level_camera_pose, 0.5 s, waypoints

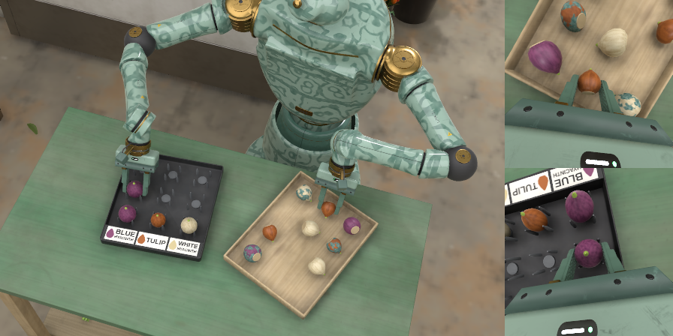R -270 1710 987, -10 85 -51, -98 0 19, 46. L 273 1706 938, -15 90 -41, -94 0 34, 38. Base. Camera 1739, 3 85 53, 100 -3 0
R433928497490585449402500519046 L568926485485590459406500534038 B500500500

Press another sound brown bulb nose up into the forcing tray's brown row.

R433924497491586450402500519057 L566916485486590458405500532032
